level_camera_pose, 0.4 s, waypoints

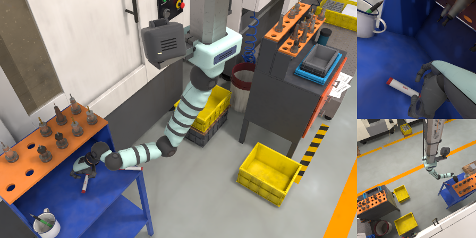R -452 1217 744, 0 100 0, -99 0 11, 19, tips 16 23 108, 23 70 109, 5 44 74, -11 40 66, -27 37 59. Base. Camera 1241, -1 74 67, 100 1 0
R387804436500600500401500511019t500500500i500500500m500500500r500500500l500500500 B500500500

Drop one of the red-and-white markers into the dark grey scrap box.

R388811436500600500401500512019r500500499l500500499
